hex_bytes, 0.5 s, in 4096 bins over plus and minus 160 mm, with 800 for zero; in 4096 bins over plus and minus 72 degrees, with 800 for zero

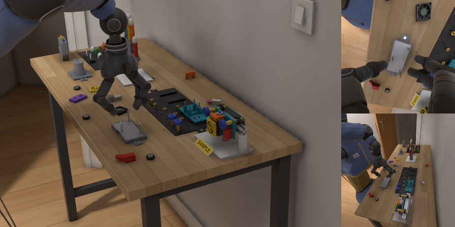R -170 683 1499, 2 100 0, 79 -2 61, 57, tips 0 -36 162, 15 52 178, -15 34 163. Base. Camera 759, -2 42 91, 100 5 0

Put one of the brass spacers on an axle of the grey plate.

898A6A77980780074FC8880082580280070172280076A804800800800
